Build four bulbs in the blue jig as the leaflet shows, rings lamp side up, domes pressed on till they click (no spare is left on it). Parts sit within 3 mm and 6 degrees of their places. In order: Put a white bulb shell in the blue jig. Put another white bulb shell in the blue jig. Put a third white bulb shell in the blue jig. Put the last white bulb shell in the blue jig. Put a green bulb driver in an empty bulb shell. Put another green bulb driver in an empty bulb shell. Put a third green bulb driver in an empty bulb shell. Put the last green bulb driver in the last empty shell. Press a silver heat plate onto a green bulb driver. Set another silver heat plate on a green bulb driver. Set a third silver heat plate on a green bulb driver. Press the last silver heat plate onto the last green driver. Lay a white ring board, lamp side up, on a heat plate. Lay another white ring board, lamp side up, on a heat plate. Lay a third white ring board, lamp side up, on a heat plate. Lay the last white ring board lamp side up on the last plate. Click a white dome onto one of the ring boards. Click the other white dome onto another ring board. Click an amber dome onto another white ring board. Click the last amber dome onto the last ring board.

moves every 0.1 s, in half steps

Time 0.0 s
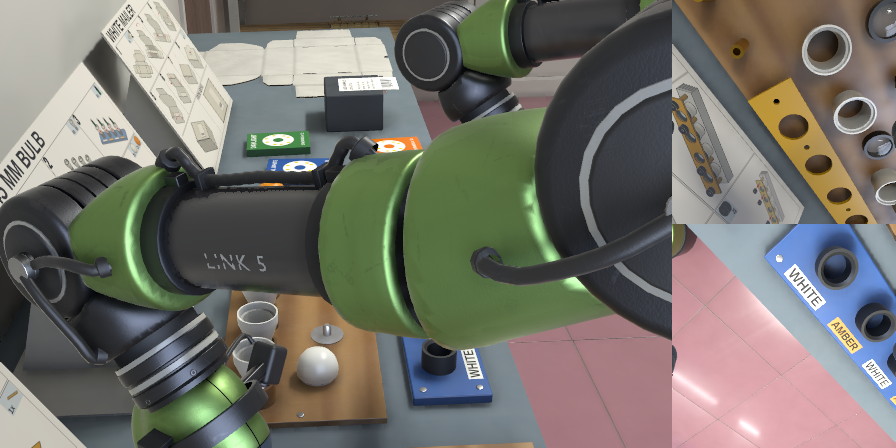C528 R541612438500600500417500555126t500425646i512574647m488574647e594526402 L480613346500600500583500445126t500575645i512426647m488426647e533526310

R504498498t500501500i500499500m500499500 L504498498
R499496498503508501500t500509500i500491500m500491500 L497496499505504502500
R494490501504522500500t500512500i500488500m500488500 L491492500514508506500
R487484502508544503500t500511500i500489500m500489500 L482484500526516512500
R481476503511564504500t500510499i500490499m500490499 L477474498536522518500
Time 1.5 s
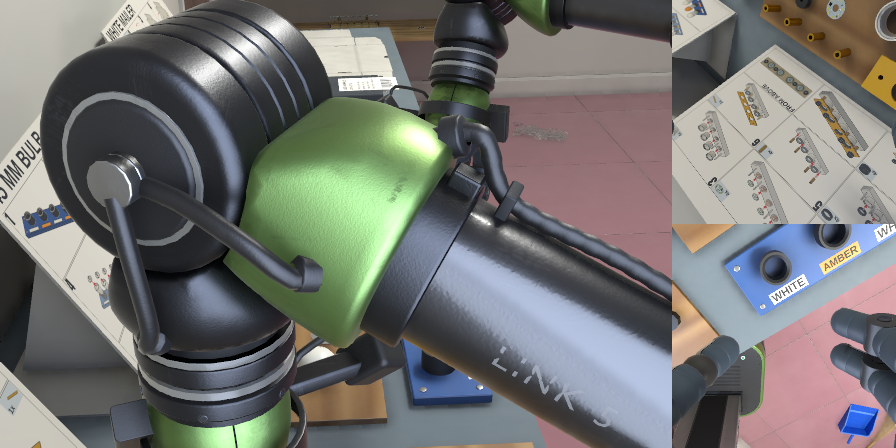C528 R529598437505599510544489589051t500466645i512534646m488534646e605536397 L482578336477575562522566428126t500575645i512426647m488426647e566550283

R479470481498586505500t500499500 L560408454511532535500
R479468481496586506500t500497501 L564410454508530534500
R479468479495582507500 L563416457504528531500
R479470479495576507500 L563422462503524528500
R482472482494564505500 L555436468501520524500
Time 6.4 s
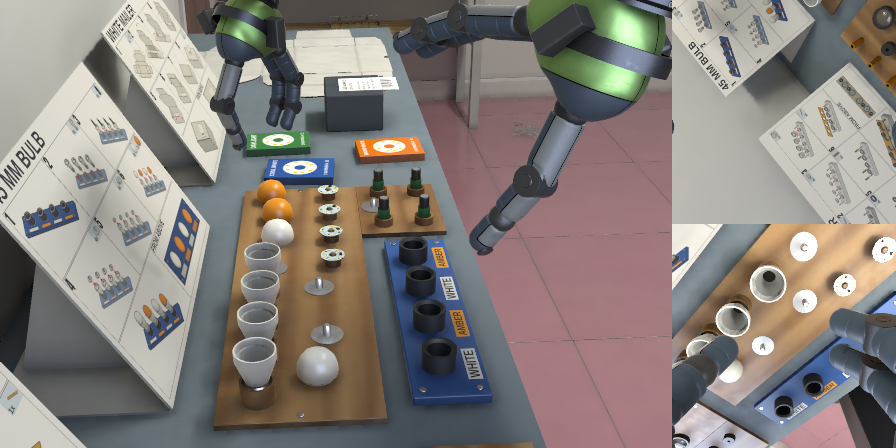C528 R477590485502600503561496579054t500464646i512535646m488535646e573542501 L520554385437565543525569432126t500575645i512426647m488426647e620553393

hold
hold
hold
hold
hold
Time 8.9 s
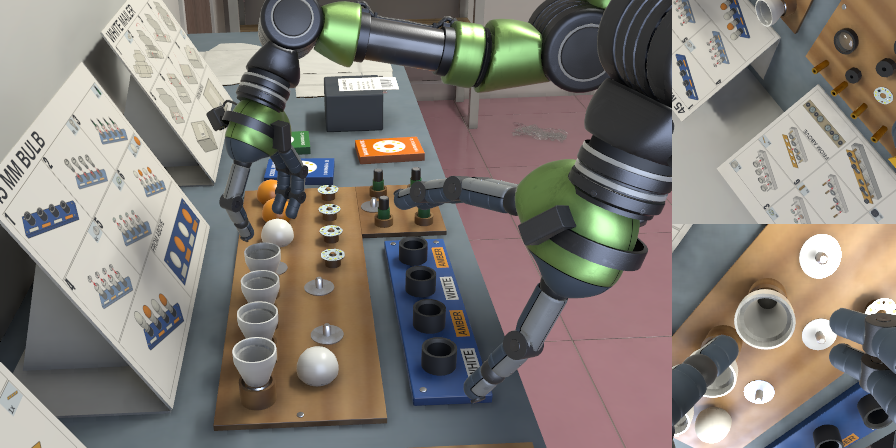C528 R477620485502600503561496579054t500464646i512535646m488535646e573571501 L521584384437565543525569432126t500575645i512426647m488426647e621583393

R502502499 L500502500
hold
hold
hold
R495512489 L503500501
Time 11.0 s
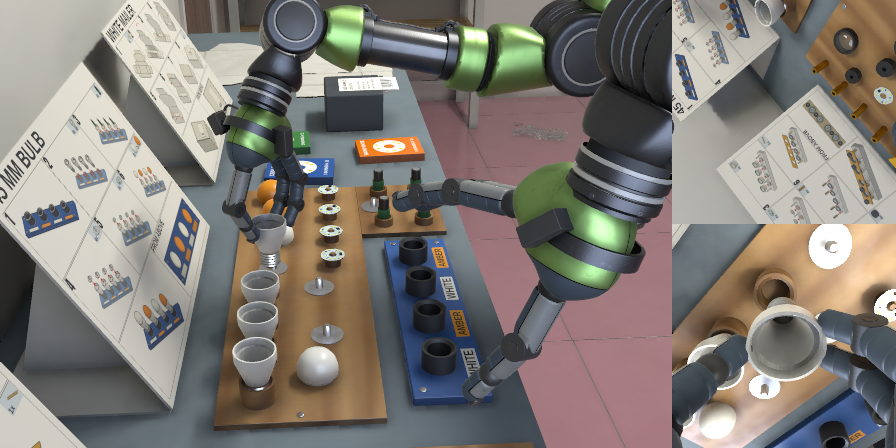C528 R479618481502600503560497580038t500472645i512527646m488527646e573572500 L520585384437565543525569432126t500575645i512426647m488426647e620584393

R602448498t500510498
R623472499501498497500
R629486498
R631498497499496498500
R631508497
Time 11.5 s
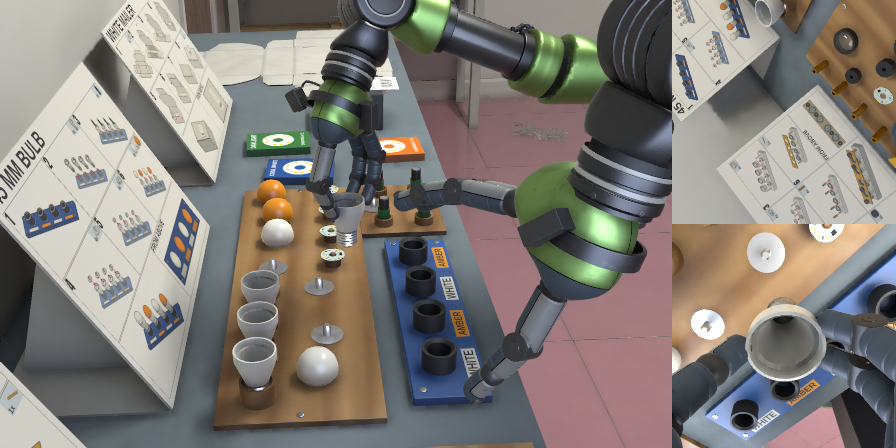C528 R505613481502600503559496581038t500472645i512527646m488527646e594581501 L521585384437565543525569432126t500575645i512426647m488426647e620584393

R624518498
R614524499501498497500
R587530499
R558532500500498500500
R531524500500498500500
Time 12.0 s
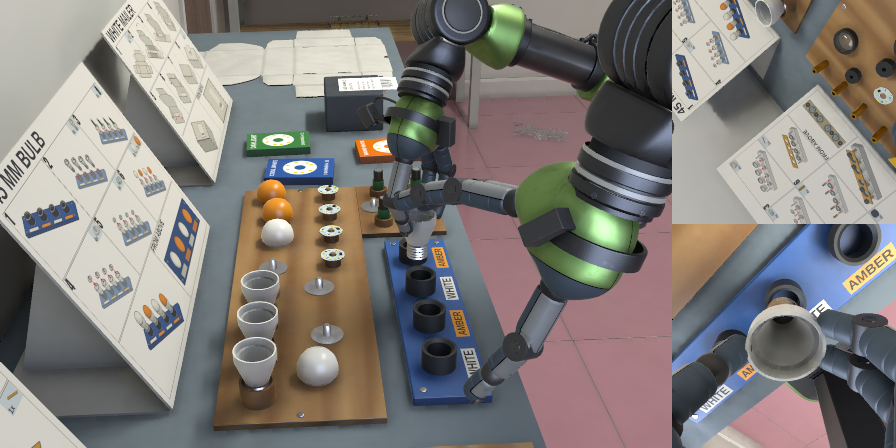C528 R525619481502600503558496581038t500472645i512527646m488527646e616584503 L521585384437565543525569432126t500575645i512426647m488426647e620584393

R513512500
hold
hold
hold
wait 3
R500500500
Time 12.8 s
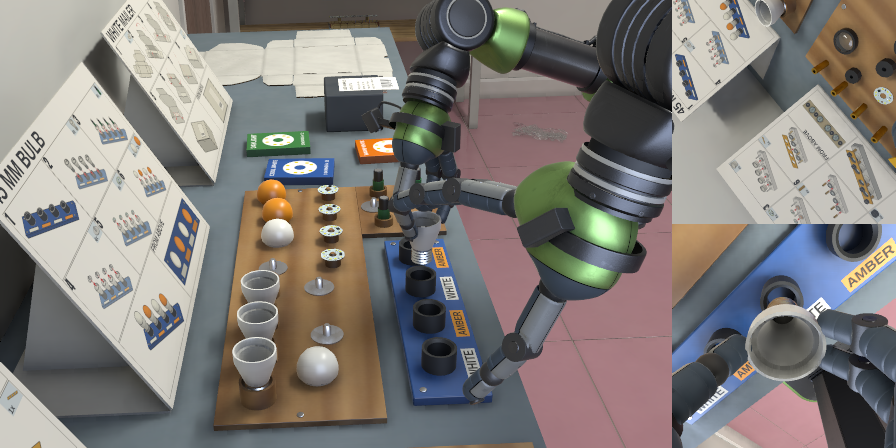C528 R526620481502600503557496582038t500472645i512527646m488527646e618584504 L521585384437565543525569432126t500575645i512426647m488426647e620584393

hold
hold
hold
R501508502
R502518504
R504532503
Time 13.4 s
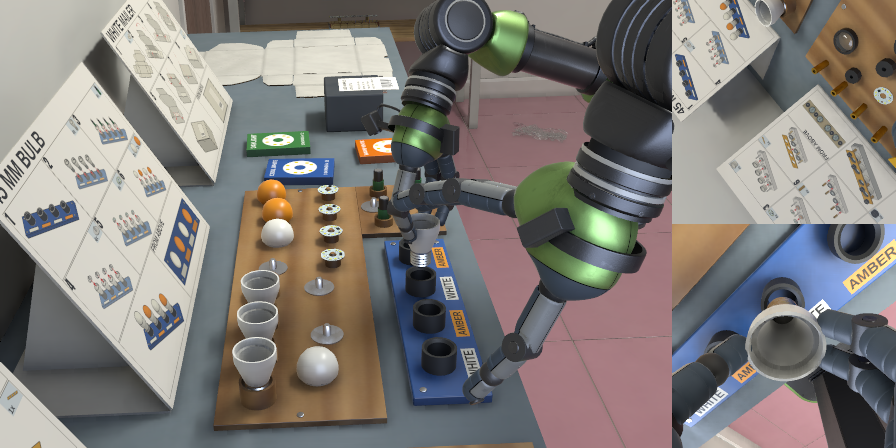C528 R525621481502600503557496582038t500472645i512527646m488527646e618584504 L521585384437565543525569432126t500575645i512426647m488426647e620584393

R503540501
R503538501
R502530499t500508499i500493499m500494499
R502520499t500503500i500498500m500498500
Rt500499500i500501500m500501500
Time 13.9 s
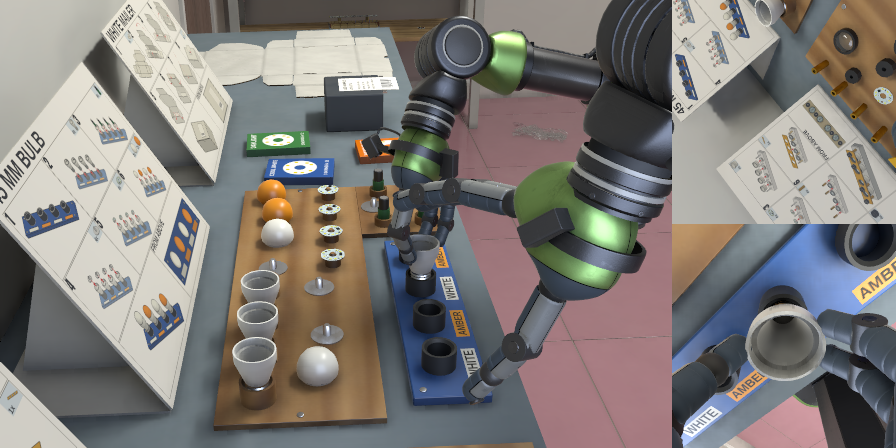C528 R525628481502600503557496582038t500472645i512527646m488527646e619584504 L521585384437565543525569432126t500575645i512426647m488426647e620584393

R503504501t500498500i500502500m500502500
R501500502t500497500i500503500m500503500
R501498502t500496500i500504500m500504500
R501492502
R502474499t500496500i500504500m500505500
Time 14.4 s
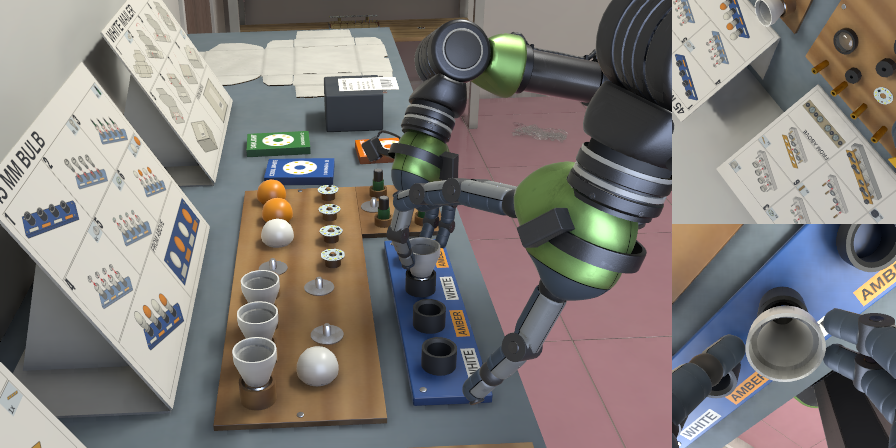C528 R525629481502600503557496582047t500467645i512532647m488531646e619584504 L521585384437565543525569432126t500575645i512426647m488426647e620584393

R496458496t500497500i500503500
R468456476
R432466454
R407478435t500499500i500501500
R396486427
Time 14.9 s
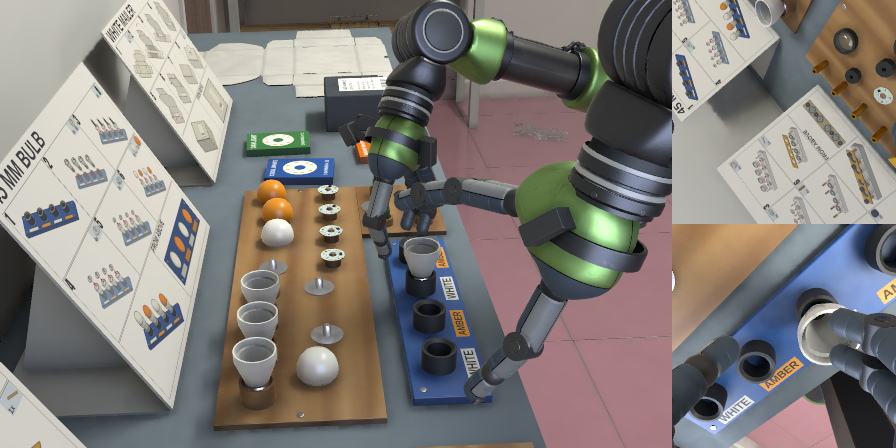C528 R516622475502600504557496582053t500465645i512534647m488535646e608583502 L521585384437565543525569432126t500575645i512426647m488426647e620584393

R395488425
R397488424
R397490424
R398492426
R400496429
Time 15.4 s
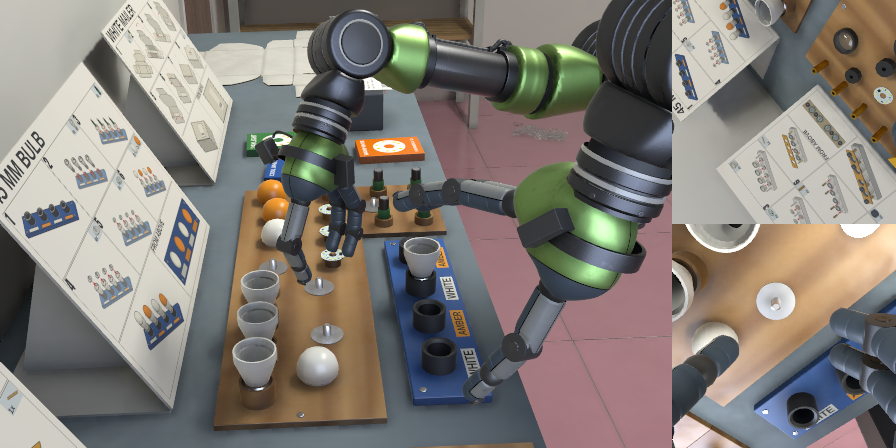C528 R495620460503600504557495582053t500464645i512535647m488535646e583577494 L521585384437565543525569432126t500575645i512426647m488426647e620584393

R407498435
R425502448
R447506462499502503500
R471506479
hold
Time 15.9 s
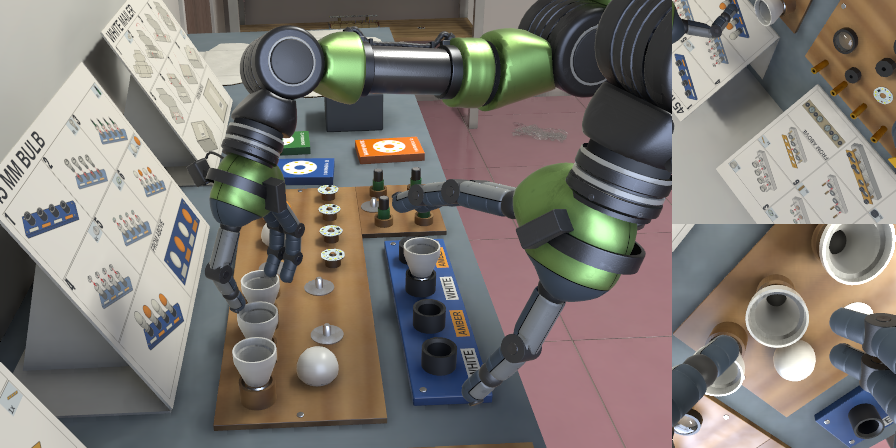C528 R477621447503600504558495581053t500464645i512535647m488535646e568568487 L520585384437565543525569432126t500575645i512426647m488426647e620584393

hold
hold
hold
R501514502
R501528502
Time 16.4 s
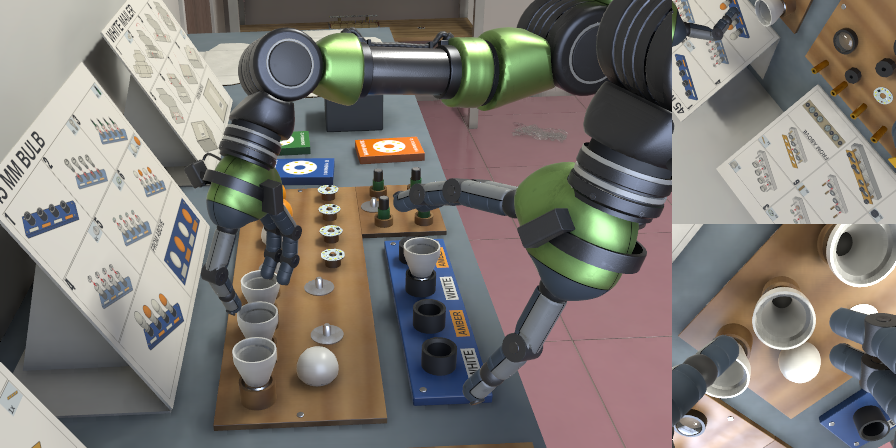C528 R477621446502600503558496581053t500464645i512535647m488535646e568567487 L521585384437565543525569432126t500575645i512426647m488426647e620584393

R501540502
R501540502
R502532504t500504500i500497500m500497500
R504522503t500503500
R503510501t500505500i500495500m500495500
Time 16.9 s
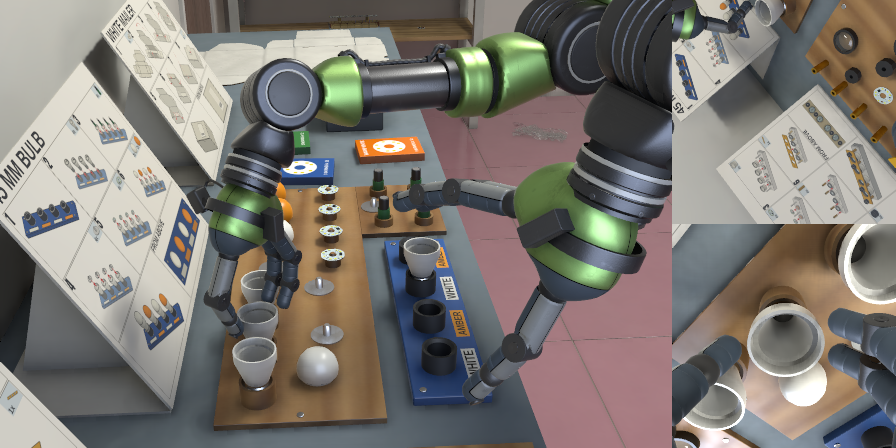C528 R476629447502600503558496581050t500466645i512533647m488533646e568567487 L521585384437565543525569432126t500575645i512426647m488426647e620584393

R503506501t500505500i500495500m500495500
Rt500505500i500495500m500495500
Rt500505500i500495500m500495500
Rt500502500i500495500m500495500
R501494502t500502500i500498500m500499500
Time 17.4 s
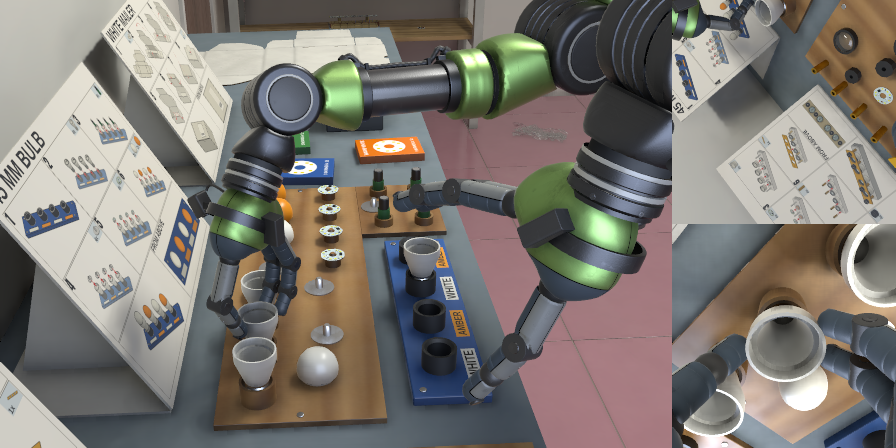C528 R477630447502600503558496581040t500471646i512528647m488528647e568567487 L521585384437565543525569432126t500575645i512426647m488426647e620584393

R503478501t500507498i500496499m500496499
R504454500t500511497i500493498m500493498
R520428499499496498500t500512497i500492498
R541414497499494498500i500491498m500491498
R575424494500492500500
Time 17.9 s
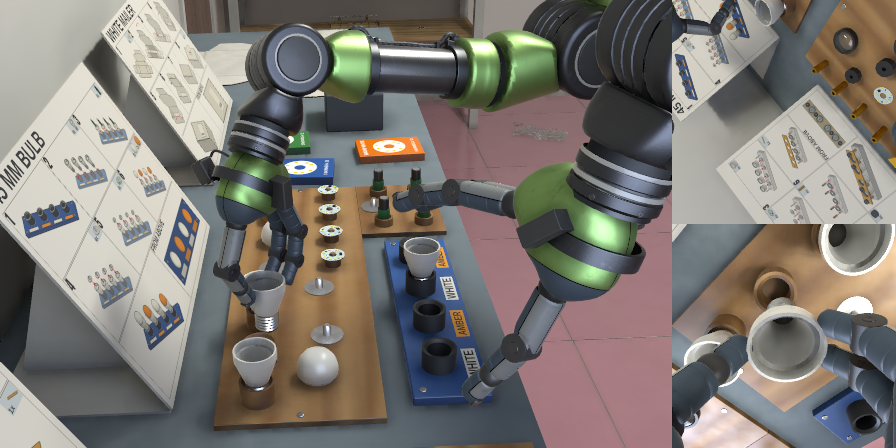C528 R480618446502600503556496583038t500473645i512527647m488527647e570569487 L520585384437565543525569432126t500575645i512426647m488426647e620584393

R604446488500490500500
R623470486500490500500
R630486487499490498500
R631500486501490497500
R630508487501490497500
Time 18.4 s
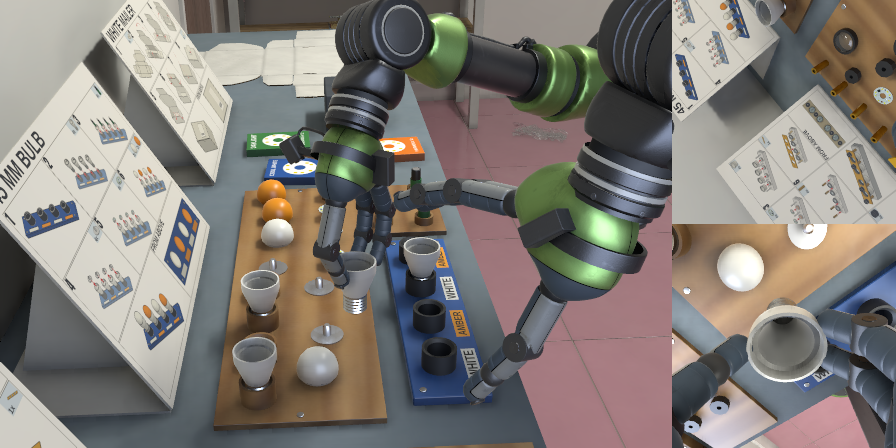C528 R507613443502600503550496586038t500473645i512527647m488527647e589578491 L521585384437565543525569432126t500575645i512426647m488426647e620584393

R623516487500490500500
R614524490500490500500
R588530492500490500500
R560532495499492498500
R530522498
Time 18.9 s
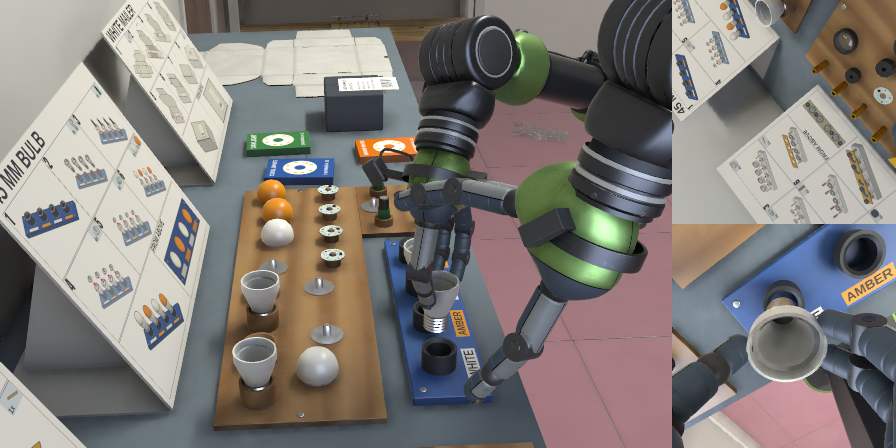C528 R527619441501600503544496590038t500473645i512527647m488527647e606583496 L521585384437565543525569432126t500575645i512426647m488426647e620584393

R513512500
hold
hold
hold
R501510502
R501520502
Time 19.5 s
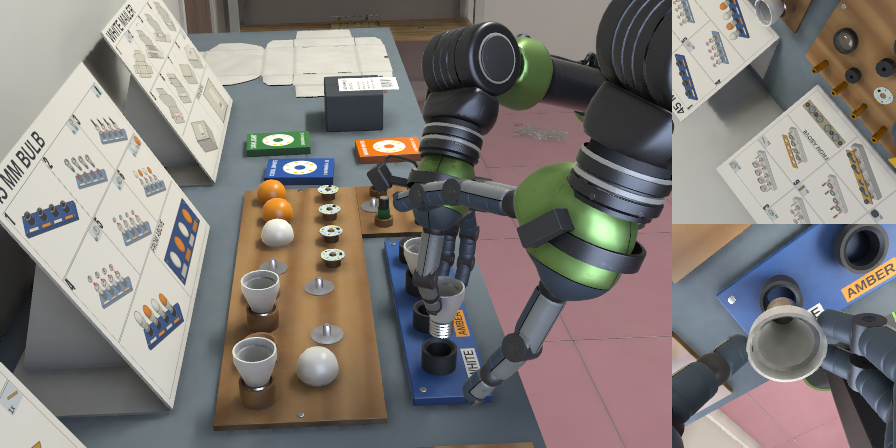C528 R527620441502600503544496590038t500473645i512527647m488527647e607583497 L521585384437565543525569432126t500575645i512426647m488426647e620584393

R501534502
R501540502
R501538502
R503530501t500508498i500493498m500493498
R503520501t500503500i500498500m500498500
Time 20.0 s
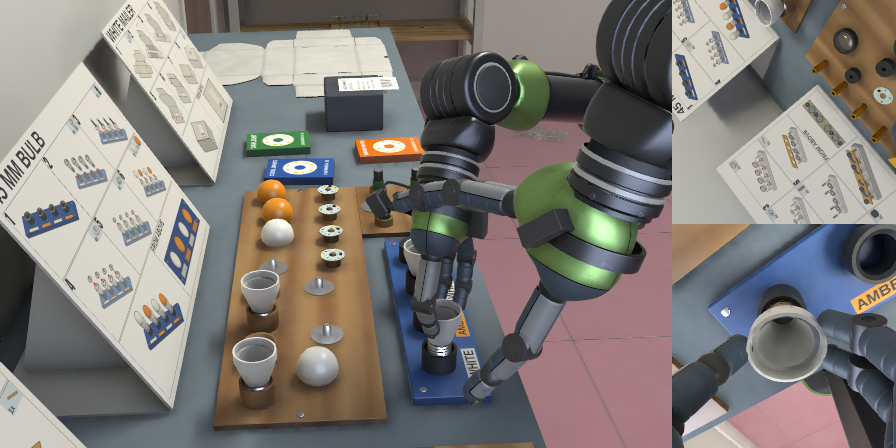C528 R527628441502600503544496590038t500473645i512527647m488527647e608583498 L521585384437565543525569432126t500575645i512426647m488426647e620584393

Rt500499500i500501500m500501500
R500504500t500498500i500502500m500502500
Rt500497500i500503500m500503500
R501498502t500496500i500504500m500504500
R503492501i500504500
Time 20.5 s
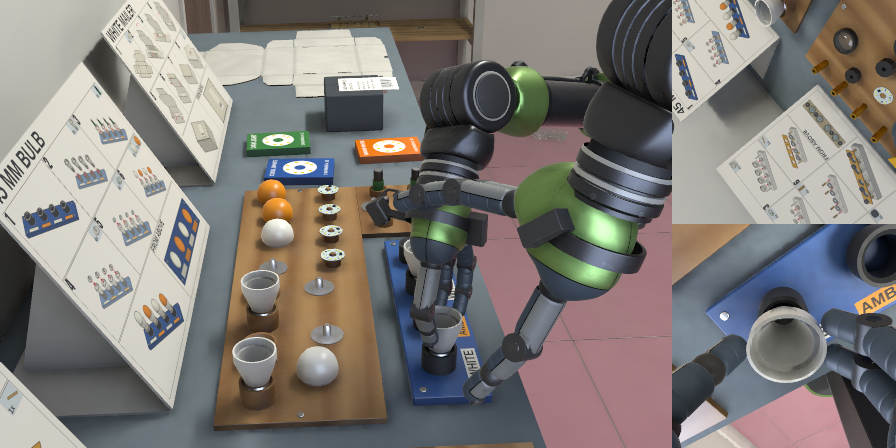C528 R527629441502600503544496590043t500470645i512530647m488530647e608583498 L521585384437565543525569432126t500575645i512426647m488426647e620584393

R503474501t500495500i500505500m500504500
R493458499i500503500m500503500
R456458488500502500500
R414470480
R383484471502504499500
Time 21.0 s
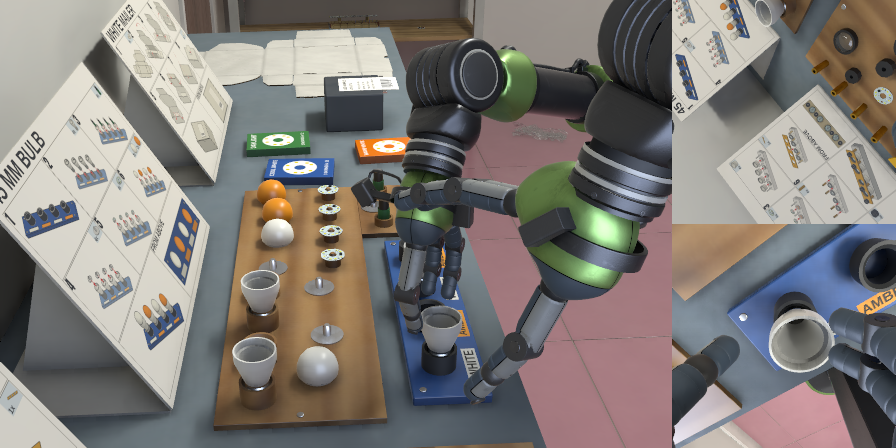C528 R521623439502600503544496590053t500464645i512534647m488534647e602582494 L521585384437565543525569432126t500575645i512426647m488426647e620584393

R371490471
R370492469501504502500
R371492471499504503500
R377492472
R385494475499504503500
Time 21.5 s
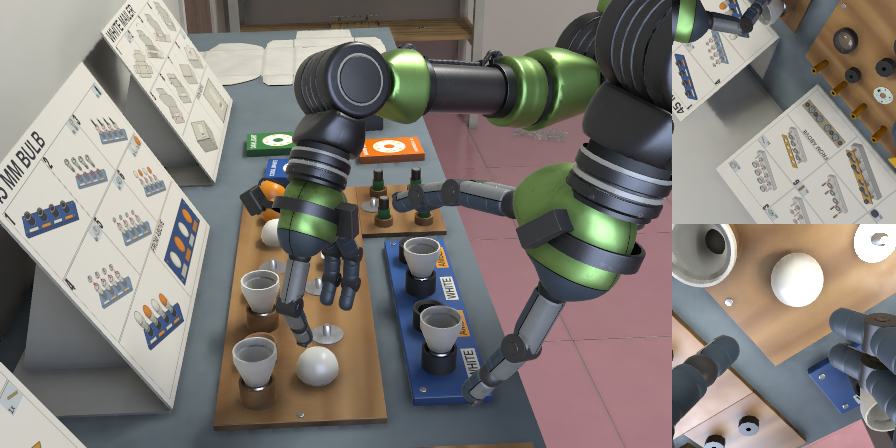C528 R492622432503600504547495588053t500464645i512534647m488534647e577572484 L520585384437565543525569432126t500575645i512426647m488426647e620584393

R404494479
R429496484
R462496490
hold
hold
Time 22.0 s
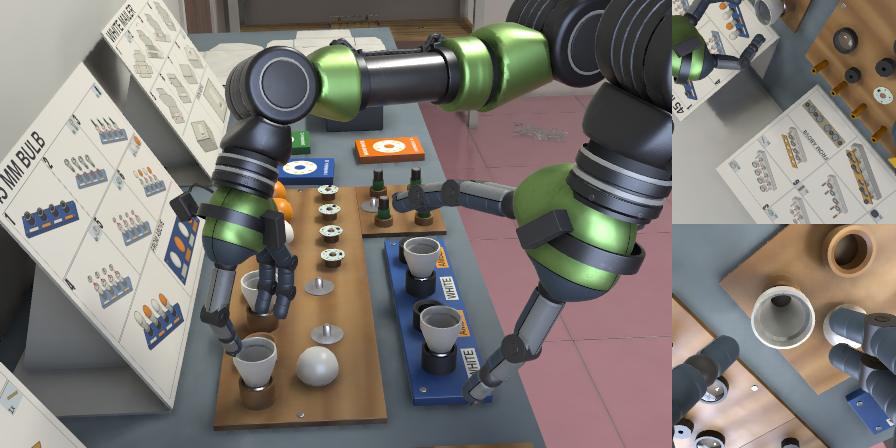C528 R477621429502600504548496588053t500464645i512534647m488534647e564562479 L520585384437565543525569432126t500575645i512426647m488426647e620584393

hold
hold
R499514503
R499530503
R499540503
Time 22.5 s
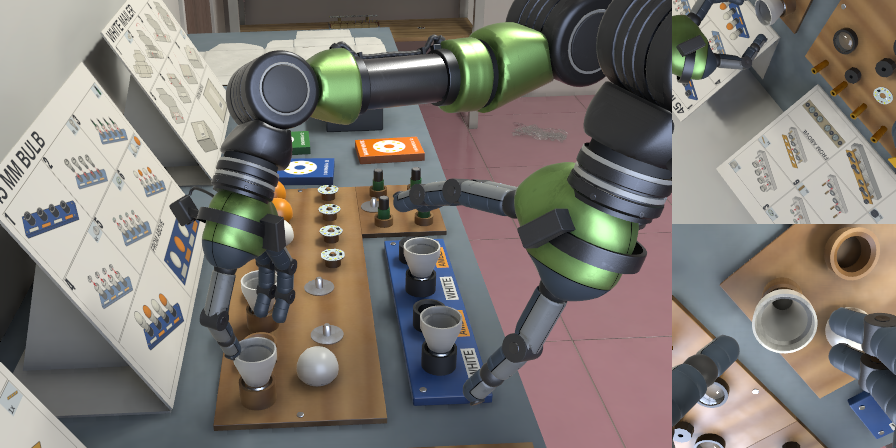C528 R477623429502600504548496588053t500464645i512534647m488534647e563562479 L521585384437565543525569432126t500575645i512426647m488426647e620584393

R501540502t500501500i500499500m500499500
R502530504t500504499i500496499m500497499
R504520503t500503500i500496500m500497500
R503510501t500505500i500495500m500495500
R503506501t500504500i500495500m500496500
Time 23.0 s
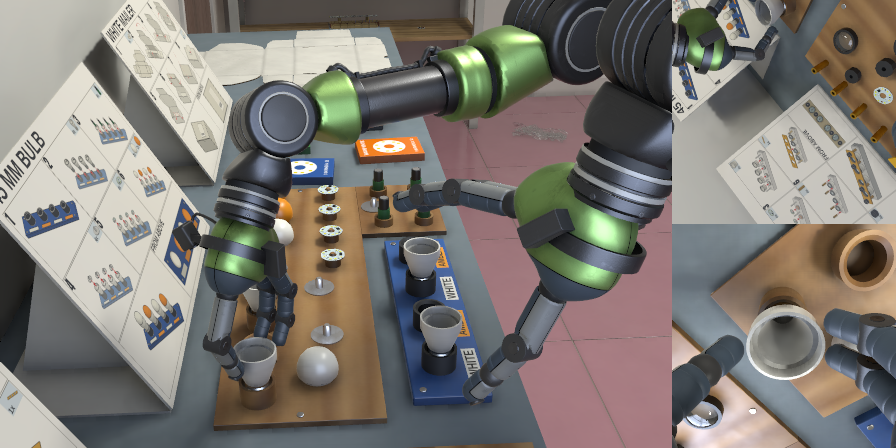C528 R477630429502600504548496588046t500468645i512531647m488531646e563561478 L521585384437565543525569432126t500575645i512426647m488426647e620584393

Rt500504500i500495500m500495500
Rt500504500i500495500m500495500
Rt500499500i500499500m500495500
R503496501t500502500i500498500m500499500
R503478501t500506499i500496499m500497499
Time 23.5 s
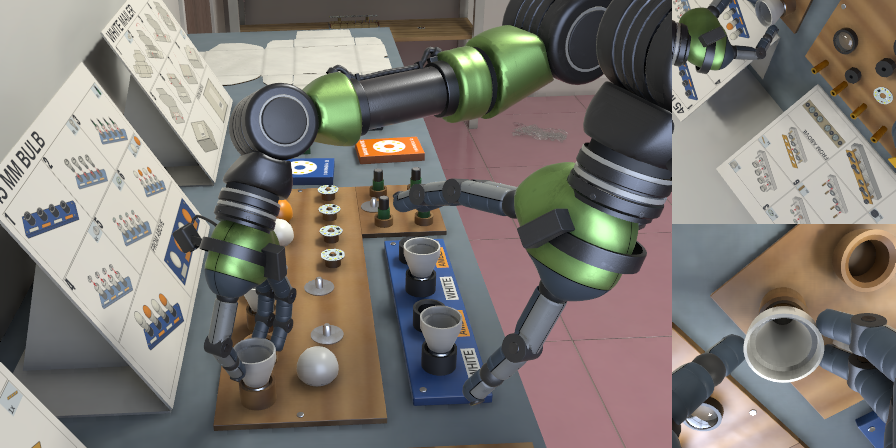C528 R477630429502600504548496588040t500470645i512527647m488527647e563561478 L521585384437565543525569432126t500575645i512426647m488426647e620584393

R504454503t500511497i500493498m500495498
R507420505t500511497i500492498m500493498
R520402513500502500500t500511497i500491498m500492498
R544406530m500491498
R572426546
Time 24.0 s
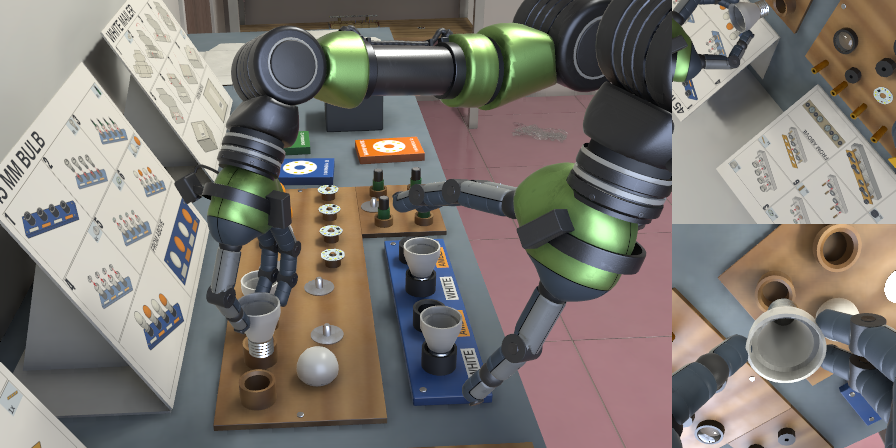C528 R480615431501600503548497587037t500472645i512527647m488527646e567565480 L521585384437565543525569432126t500575645i512426647m488426647e620584393

R594456563
R604482569
R610504572501502497500
R610518572
R609526571
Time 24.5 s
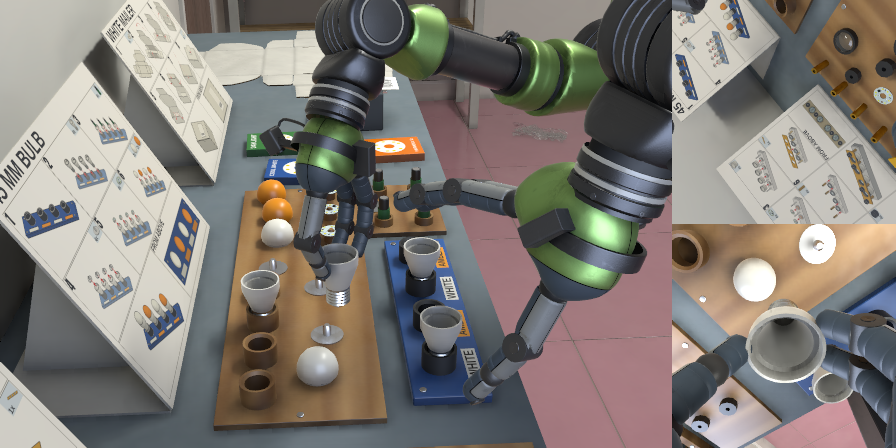C528 R499610443501600503549497587037t500472645i512527647m488527646e586577490 L521585384437565543525569432126t500575645i512426647m488426647e620584393

R606532568
R602534565500502500500
R593536561
R576530549
R555524535
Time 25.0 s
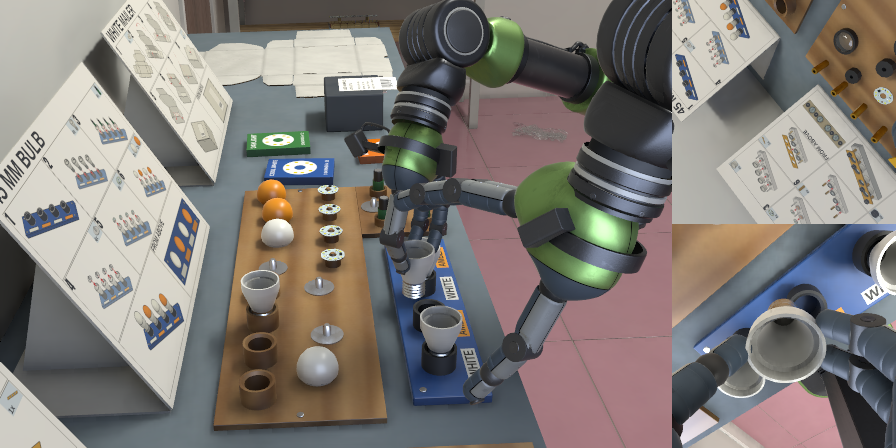C528 R522618458501600503550497587037t500472645i512527647m488527646e609583500 L521585384437565543525569432126t500575645i512426647m488426647e620584393

R532514520
hold
hold
R503498501
R503498501
